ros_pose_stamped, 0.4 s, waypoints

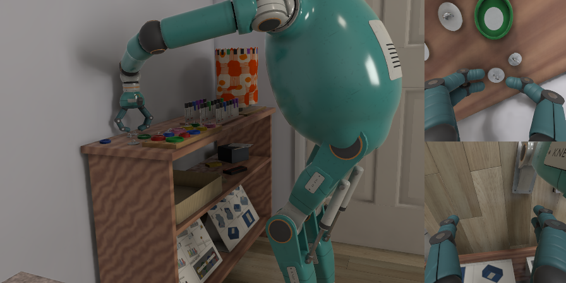R 107 -233 265, 0 1 -100, -3 100 1, 126, tips 0 -75 146, 12 74 147, -12 74 147. L 605 230 733, 0 0 -100, 48 88 0, 32, tips 0 25 129, 12 -24 131, -12 -24 130. Base. Camera -443 1325 995, 53 -82 -20, -84 -54 -3
right_pose: {position: {x: 0.1072, y: -0.2326, z: 0.2652}, orientation: {x: 0.014, y: -1.000, z: -0.004, w: 0.002}}
right_gripper: {position: 0.1261}
right_thumb: {thumb_x: 0.0000, thumb_y: -0.0749, thumb_z: 0.1456}
right_index: {index_x: 0.0115, index_y: 0.0737, index_z: 0.1467}
right_middle: {middle_x: -0.0115, middle_y: 0.0737, middle_z: 0.1467}
left_pose: {position: {x: 0.6053, y: 0.2299, z: 0.7326}, orientation: {x: -0.245, y: -0.969, z: 0.001, w: 0.001}}
left_gripper: {position: 0.0321}
left_thumb: {thumb_x: 0.0000, thumb_y: 0.0251, thumb_z: 0.1294}
left_index: {index_x: 0.0115, index_y: -0.0241, index_z: 0.1306}
left_middle: {middle_x: -0.0115, middle_y: -0.0240, middle_z: 0.1304}
base: {forward: 0.0000, left: 0.0000, turn_left: 0.000}

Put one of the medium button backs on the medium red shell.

right_pose: {position: {x: 0.1076, y: -0.2326, z: 0.2651}, orientation: {x: 0.014, y: -1.000, z: -0.004, w: 0.001}}
right_index: {index_x: 0.0115, index_y: 0.0736, index_z: 0.1468}
right_middle: {middle_x: -0.0115, middle_y: 0.0736, middle_z: 0.1468}
left_pose: {position: {x: 0.6058, y: 0.2302, z: 0.7217}, orientation: {x: -0.245, y: -0.970, z: 0.000, w: -0.002}}
left_gripper: {position: 0.0325}
left_thumb: {thumb_x: 0.0000, thumb_y: 0.0257, thumb_z: 0.1291}
left_index: {index_x: 0.0115, index_y: -0.0246, index_z: 0.1305}
left_middle: {middle_x: -0.0115, middle_y: -0.0237, middle_z: 0.1303}
base: {forward: 0.0000, left: -0.0001, turn_left: 0.000}
